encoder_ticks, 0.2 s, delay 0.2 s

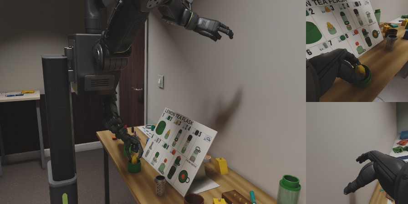R joints 2 125 24 138 61 -69 168, 476 -277 613, 84 32 -44, 34 -94 -4, 81, tips 13 -8 104, 20 84 105, 5 87 105, -9 33 56, -18 33 50. L joints 26 28 -106 115 -26 -58 113, 203 -74 61, -12 -49 -86, -96 27 -2, 22, tips 13 -21 104, 20 -56 105, 5 -56 105, -9 -36 47, -18 -35 42. Torso joints 923. Base. Camera -158 -1063 586, 40 88 -24, 91 -41 2
2068,3466,2324,3622,2743,1265,3962,81,13,-8,104,20,84,105,5,87,105,-9,33,56,-18,33,50,2342,2364,839,3359,1750,1384,3328,22,13,-21,104,20,-56,105,5,-56,105,-9,-36,47,-18,-35,42,923,0,0,2048

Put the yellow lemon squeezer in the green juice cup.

2210,3264,2074,3558,2734,1382,3581,63,13,2,105,20,77,106,5,78,105,-9,34,55,-18,33,50,2345,2368,836,3358,1746,1395,3328,28,13,-18,105,20,-58,105,5,-59,105,-9,-36,47,-18,-35,42,923,0,0,2048
